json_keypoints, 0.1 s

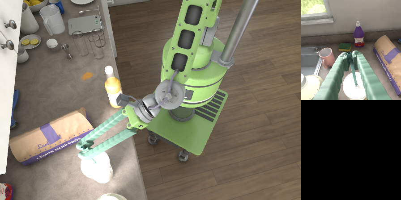R 732 -97 340, 66 -53 -53, -62 -78 0, 7. Camera 814 180 968, -46 -26 -85, -51 86 0
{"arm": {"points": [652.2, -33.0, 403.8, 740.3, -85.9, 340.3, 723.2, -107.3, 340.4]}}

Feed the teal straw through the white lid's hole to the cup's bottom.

{"arm": {"points": [651.3, -33.7, 369.0, 738.6, -87.4, 305.3, 723.1, -106.9, 305.3]}}
